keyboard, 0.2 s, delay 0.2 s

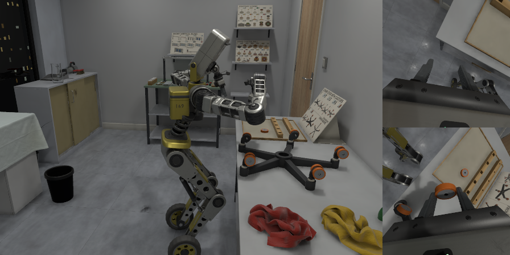R 372 416 1656, 7 87 49, 64 -41 64, 49. L 253 452 2217, 37 93 4, 12 0 -99, 62. Base. Camera 634, 0 31 95, 100 0 0

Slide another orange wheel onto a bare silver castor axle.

R> a10 f2 s38 i7 e9 j8 x10
